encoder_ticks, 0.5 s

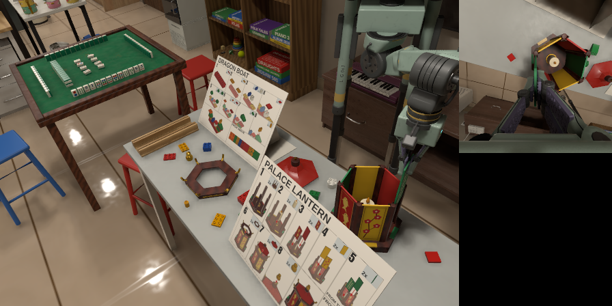R joints -47 110 76 72 75 109 -13, 788 83 278, 0 1 -100, -30 -95 -1, 3. Torso joints 600. Base. Camera 1485 -39 891, -68 -33 -65, -35 93 -11
1515,3297,2909,2868,2901,3292,1906,3,600,0,0,2048

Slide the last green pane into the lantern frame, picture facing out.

1474,3246,2979,2968,2914,3192,1875,0,599,0,0,2048
